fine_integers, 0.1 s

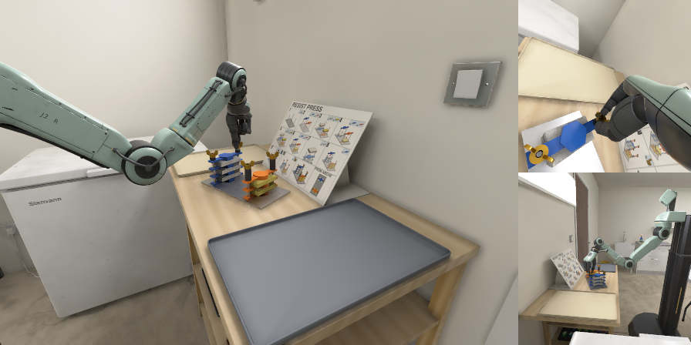R 688 245 138, 0 0 -100, 52 85 0, 7, tips 20 37 148, 21 73 150, 8 53 81, -14 50 73. Base. Camera 389 -594 373, 39 84 -37, 90 -43 -2
68845,24479,13826,-8558,-30184,-44,672,1985,3727,14835,2097,7330,15031,826,5287,8146,-1375,5011,7311,0,0,0

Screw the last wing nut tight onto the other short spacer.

68848,24527,13799,-12860,-28626,-56,0,1979,4065,14748,2120,6987,14912,818,5300,8089,-1376,5008,7276,13,0,-3
